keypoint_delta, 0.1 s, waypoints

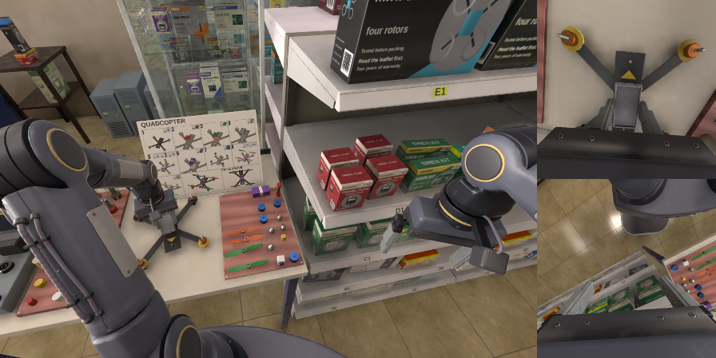R 276 396 199, 0 100 0, -97 0 23, 110. L -335 645 430, 0 100 0, -92 0 -40, 41. Base. Camera 701, 0 72 70, 100 0 0

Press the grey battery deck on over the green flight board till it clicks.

R501500500500501500500501500 L500501500509500504491500495 B501500500
